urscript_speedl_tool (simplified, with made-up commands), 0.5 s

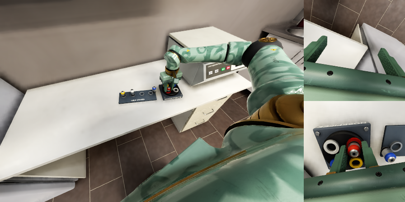R 103 447 445, 1 100 0, -95 1 -32, 31. L -498 257 -60, 0 100 0, -83 0 -56, 110. Base. Head -34 52. Camera 1261, 0 79 61, 100 0 0

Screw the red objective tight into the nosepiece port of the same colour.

right: speedl(in_tool([0.000, -0.001, 0.001, 0.00, -0.01, 1.09]), a=5)
right: rq_move(208)
left: speedl(in_tool([0.000, 0.000, 0.000, 0.00, 0.00, 0.00]), a=5)
left: rq_move(0)
set_base([0.000, 0.000, 0.000])
set_head([0.00, 0.00])
